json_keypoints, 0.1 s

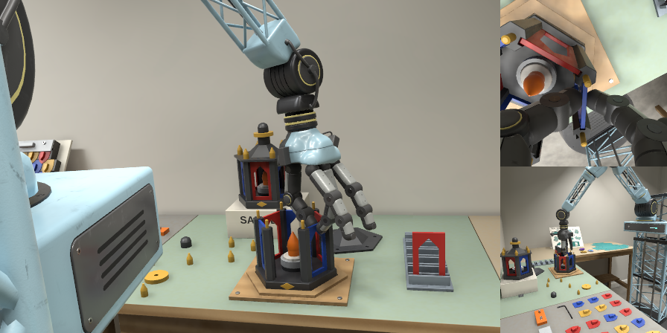R 664 -250 132, -8 -9 -99, -64 -76 12, 1, tips 0 -13 175, 30 95 176, 0 11 178, -30 95 176. Camera -205 -253 423, 97 13 -20, 12 -99 -8
{"arm": {"points": [673.3, -238.3, 251.4, 670.4, -241.6, 131.0, 657.0, -257.5, 133.6], "thumb": [0.0, -13.0, 174.8], "index": [30.3, 95.1, 175.9], "middle": [0.0, 11.2, 177.9], "ring": [-30.3, 94.5, 176.1]}}

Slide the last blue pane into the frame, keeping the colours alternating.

{"arm": {"points": [673.0, -238.6, 249.5, 670.3, -241.6, 129.1, 656.2, -258.2, 131.8], "thumb": [0.0, -14.0, 174.7], "index": [30.3, 95.4, 175.8], "middle": [0.0, 10.8, 177.3], "ring": [-30.3, 94.1, 176.3]}}
